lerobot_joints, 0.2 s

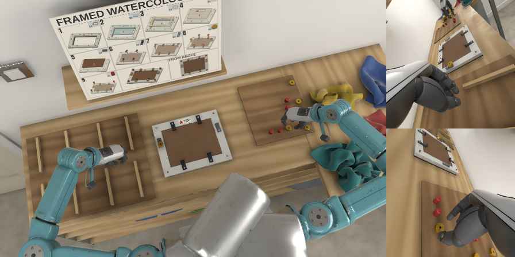R joints 98 87 -92 110 108 -52 -37, 464 -367 868, 0 0 -100, 62 78 0, 16, tips 15 25 125, 15 69 126, 7 43 74. L joints 88 75 -72 110 110 -64 -39, 473 292 908, 0 0 -100, -36 93 0, 5, tips 15 -37 125, 24 -57 125, 6 -57 126. Torso joints 204. Base. Camera 65 119 2159, 35 -9 -93, -25 -97 0
{"right_j1.pos": 97.8, "right_j2.pos": 86.6, "right_j3.pos": -92.0, "right_j4.pos": 109.7, "right_j5.pos": 108.3, "right_j6.pos": -52.0, "right_j7.pos": -36.5, "right_grip.pos": 17, "right_thumb_x.pos": 15.1, "right_thumb_y.pos": 24.7, "right_thumb_z.pos": 124.5, "right_index_x.pos": 15.5, "right_index_y.pos": 69.1, "right_index_z.pos": 125.6, "right_middle_x.pos": 6.6, "right_middle_y.pos": 43.2, "right_middle_z.pos": 74.3, "left_j1.pos": 88.1, "left_j2.pos": 75.1, "left_j3.pos": -72.4, "left_j4.pos": 109.6, "left_j5.pos": 110.0, "left_j6.pos": -64.5, "left_j7.pos": -39.4, "left_grip.pos": 6, "left_thumb_x.pos": 15.1, "left_thumb_y.pos": -36.8, "left_thumb_z.pos": 124.7, "left_index_x.pos": 23.7, "left_index_y.pos": -57.1, "left_index_z.pos": 125.2, "left_middle_x.pos": 5.9, "left_middle_y.pos": -57.5, "left_middle_z.pos": 125.5, "t1.pos": 204.3, "forward.pos": 0.0, "left.pos": 0.0, "turn_left.pos": 0.0}

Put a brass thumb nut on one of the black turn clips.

{"right_j1.pos": 96.2, "right_j2.pos": 86.5, "right_j3.pos": -92.8, "right_j4.pos": 109.9, "right_j5.pos": 107.7, "right_j6.pos": -49.8, "right_j7.pos": -37.0, "right_grip.pos": 17, "right_thumb_x.pos": 15.3, "right_thumb_y.pos": 24.5, "right_thumb_z.pos": 124.5, "right_index_x.pos": 15.4, "right_index_y.pos": 69.0, "right_index_z.pos": 125.5, "right_middle_x.pos": 6.6, "right_middle_y.pos": 43.2, "right_middle_z.pos": 74.0, "left_j1.pos": 88.1, "left_j2.pos": 75.1, "left_j3.pos": -72.4, "left_j4.pos": 109.6, "left_j5.pos": 110.0, "left_j6.pos": -64.5, "left_j7.pos": -39.4, "left_grip.pos": 6, "left_thumb_x.pos": 15.2, "left_thumb_y.pos": -36.8, "left_thumb_z.pos": 124.8, "left_index_x.pos": 23.7, "left_index_y.pos": -57.3, "left_index_z.pos": 124.8, "left_middle_x.pos": 5.9, "left_middle_y.pos": -57.4, "left_middle_z.pos": 125.6, "t1.pos": 204.2, "forward.pos": 0.0, "left.pos": 0.0, "turn_left.pos": 0.0}
